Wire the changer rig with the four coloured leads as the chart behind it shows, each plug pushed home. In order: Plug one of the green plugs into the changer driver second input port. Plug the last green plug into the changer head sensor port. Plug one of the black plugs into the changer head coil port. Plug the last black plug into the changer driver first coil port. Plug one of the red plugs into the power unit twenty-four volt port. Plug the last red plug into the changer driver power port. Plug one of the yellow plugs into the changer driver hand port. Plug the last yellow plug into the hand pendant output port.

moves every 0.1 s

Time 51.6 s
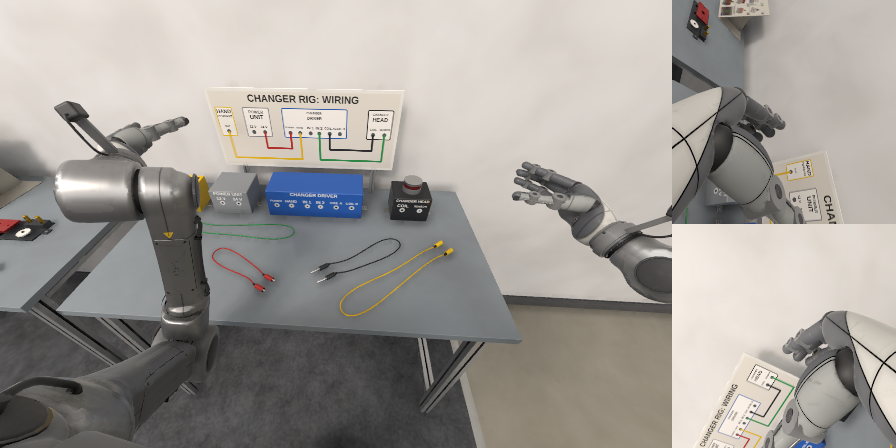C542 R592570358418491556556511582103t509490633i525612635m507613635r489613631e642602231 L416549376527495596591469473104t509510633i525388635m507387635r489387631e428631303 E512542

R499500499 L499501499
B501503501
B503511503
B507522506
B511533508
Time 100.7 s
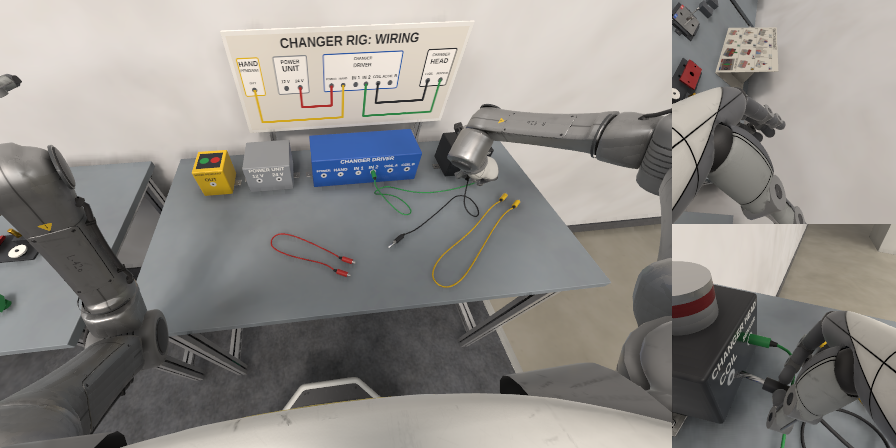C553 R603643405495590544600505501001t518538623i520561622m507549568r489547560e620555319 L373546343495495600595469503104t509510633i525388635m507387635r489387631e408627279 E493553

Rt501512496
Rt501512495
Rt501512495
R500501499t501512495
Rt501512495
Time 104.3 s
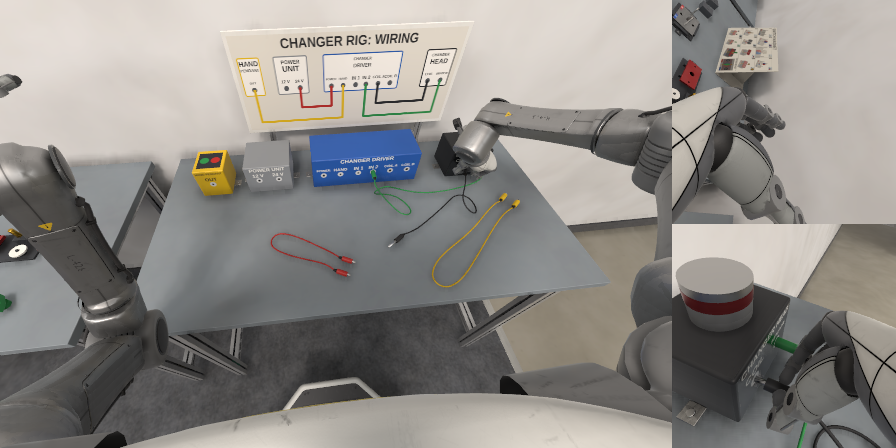C553 R603644411488592538598506517001t518538623i519561622m507549568r489547560e619556320 L373546344495495600595469503104t509510633i525388635m507387635r489387631e408627279 E493553

R498500505t502522490i504480488
R498500506t503525488i505478486
R498501507t503526487i505477484
R498501508t503527487
R497501509t503527487
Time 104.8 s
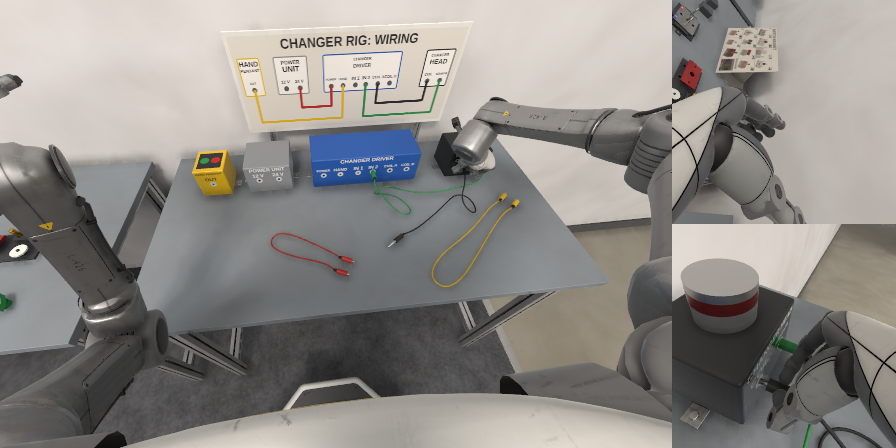C553 R602644414488592538598506517000t518538622i519561622m507549568r489547560e618556322 L373546344495495600595469503104t509510633i525388635m507387635r489387631e408627279 E493553

R497500509t503526488
R498501508t503526487
R498501507t503526487
R498500506t503526488
Rt503526488
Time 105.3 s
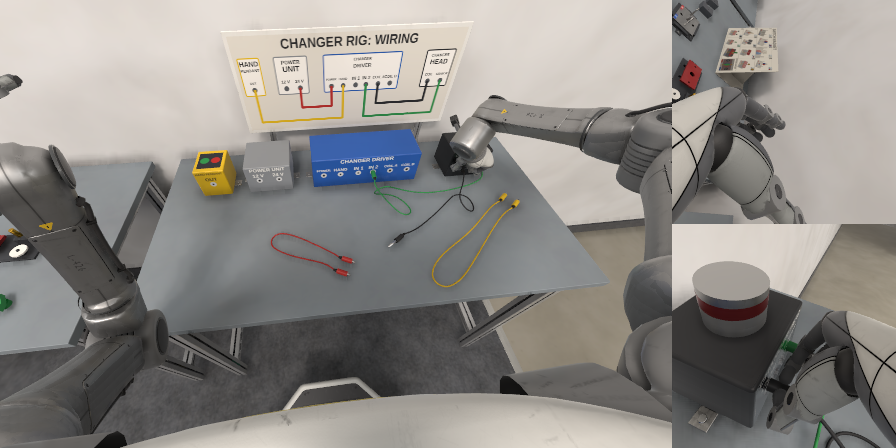C553 R602644416488592538598506517000t518539622i520561622m507549568r489547560e616557323 L373546344495495600595469503104t509510633i525388635m507387635r489387631e408627279 E493553

Rt503526488i505477485
Rt503526488
R498501504t503526488
R498501503t502526488
R498501501t502524489i504479486
Rt501511496i502490495
Rt500499500i500499500
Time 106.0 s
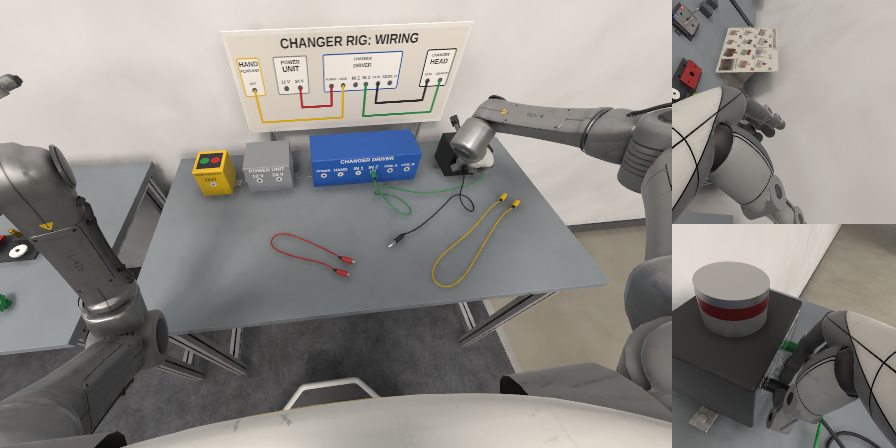C553 R602644415488592538598506517001t518538622i520561622m507549568r489547560e616557323 L373546344495495600595469503104t509510633i525388635m507387635r489387631e408627279 E493553

Ri499500500
Rt500499500i500501500
R499501500t500499500i500501500
Rt500498500i500502500
Rt499494500i499505500m500499502r500499502
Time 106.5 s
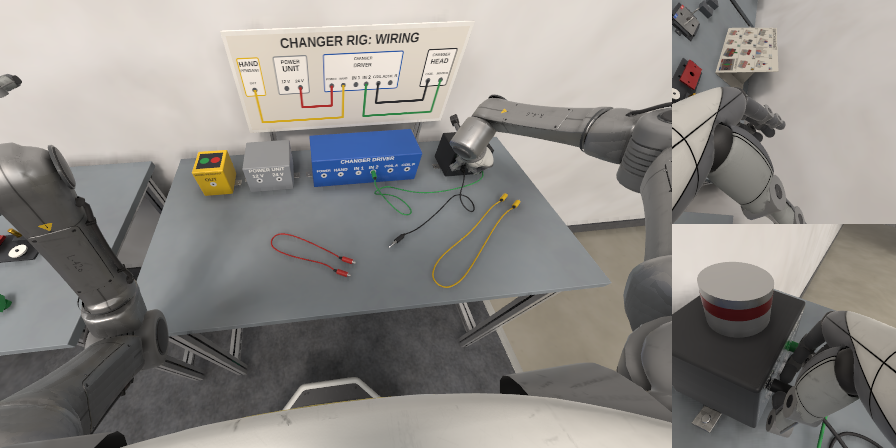C553 R602644416488592538598506517004t517536622i519564622m507549568r489547560e616557322 L373546343495495600595469503104t509510633i525388635m507387635r489387631e408627278 E493553

Ri499507501m500499506r500498505
Rt499497500m500500506r500497507
Ri500502501m500500507r500498507
R499495496m500500506r500499505
R498487493m500499505r500500503
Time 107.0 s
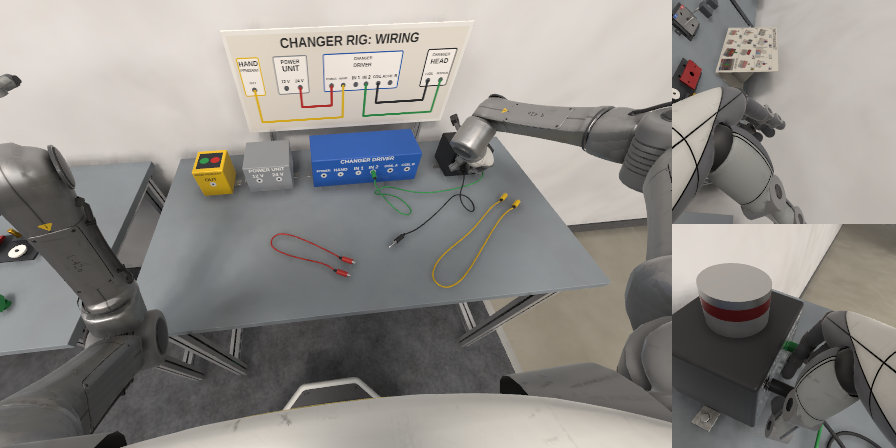C553 R602643415488592538598506517011t517532622i518570623m507548578r489543570e617557322 L373546343495495600595469503104t509510633i525388635m507387635r489387631e408627278 E493553

R496483489502498500500m500500502r500500502
R494483486503494500500m500500502
R492486485505489501500m500500501
R491488485507485502500
R490491484507483503500
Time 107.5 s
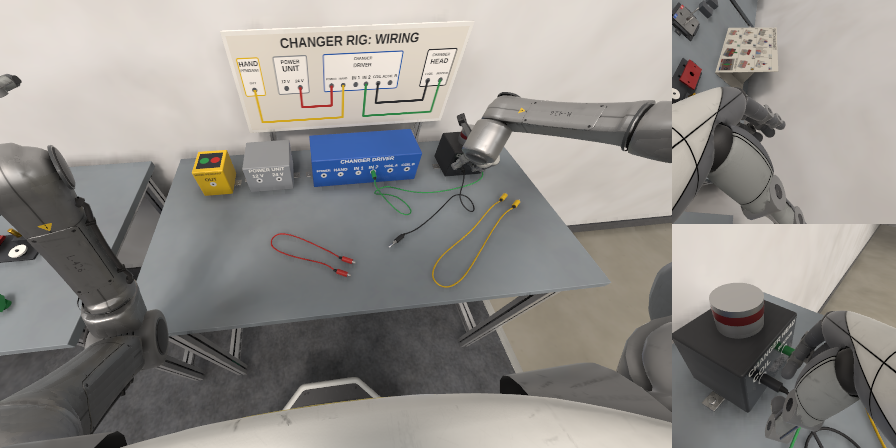C553 R598634408479588543594505535011t517532622i518570623m507547580r489543571e625550315 L373546343495495600595469503104t509510633i525388635m507387635r489387631e408627279 E493553

R489493483506482503500
R488495483506482504500
R487495483506482504500
R487496483505482504500
R486497484505481504500
